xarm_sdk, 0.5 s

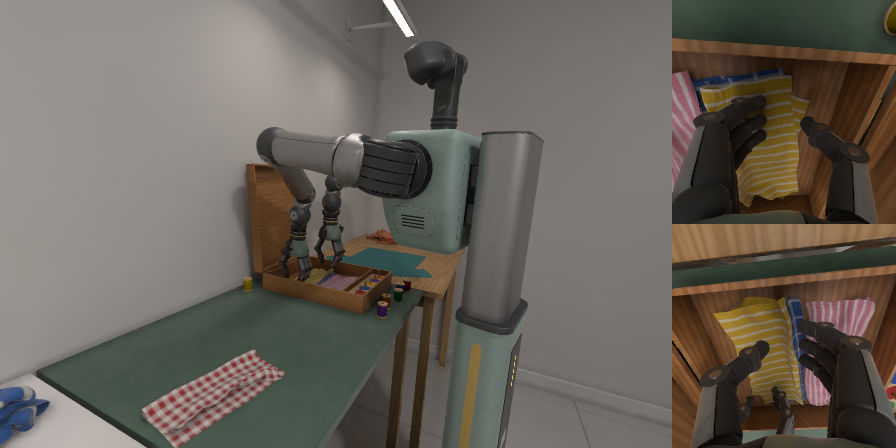R 533 -154 80, 0 0 -100, -98 -21 -1, 34, tips 0 -26 145, 23 25 146, 0 25 146, -23 25 146. L 556 13 42, 8 1 -100, 98 20 8, 39, tips 0 29 145, 23 -28 147, 0 -28 147, -23 -28 147. Base. Camera -274 823 437, 61 -77 -16, -78 -63 5
right.set_servo_cartesian([533.0, -153.5, 79.5, -179.7, 0.1, -78.1])
right.set_gripper_position(227)
right.move_thumb(0.0, -26.4, 144.8)
right.move_index(23.0, 24.5, 146.3)
right.move_middle(0.0, 25.0, 146.5)
right.move_ring(-23.0, 25.1, 146.4)
left.set_servo_cartesian([556.2, 13.1, 41.9, 175.5, 0.1, 101.8])
left.set_gripper_position(262)
left.move_thumb(0.0, 28.7, 145.1)
left.move_index(23.0, -28.2, 147.1)
left.move_middle(0.0, -27.8, 147.0)
left.move_ring(-23.0, -28.2, 147.0)
base.move(0.0, 0.0, 0.0)

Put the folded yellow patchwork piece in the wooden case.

right.set_servo_cartesian([533.2, -153.7, 79.4, -179.7, 0.1, -78.1])
right.set_gripper_position(225)
right.move_thumb(0.0, -26.5, 144.8)
right.move_index(23.0, 24.2, 146.5)
right.move_middle(0.0, 24.9, 146.4)
right.move_ring(-23.0, 25.2, 146.3)
left.set_servo_cartesian([553.4, 16.0, 45.3, 182.9, 0.1, 101.9])
left.set_gripper_position(304)
left.move_thumb(0.0, 32.2, 145.1)
left.move_index(23.0, -29.8, 146.9)
left.move_middle(0.0, -30.6, 147.0)
left.move_ring(-23.0, -30.9, 147.0)
